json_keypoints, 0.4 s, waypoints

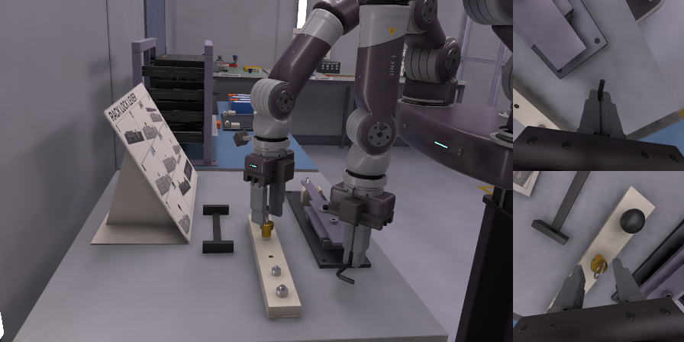R 480 64 78, -1 -1 -100, -71 -70 1, 44. L 345 195 55, 0 0 -100, -69 72 0, 6. Base. Camera 603 834 419, -12 -94 -31, -99 11 5
{"right": {"points": [480.6, 64.6, 198.0, 502.1, 86.3, 77.7, 457.0, 41.6, 78.3]}, "left": {"points": [345.4, 195.4, 174.7, 336.5, 204.6, 54.6, 354.4, 185.9, 54.7]}, "base": [0.0, 0.0, 0.000]}

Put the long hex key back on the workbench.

{"right": {"points": [479.8, 63.0, 178.6, 501.6, 85.0, 58.4, 456.5, 40.2, 58.8]}, "left": {"points": [344.5, 196.0, 136.0, 338.4, 203.2, 15.9, 352.3, 188.7, 16.0]}}
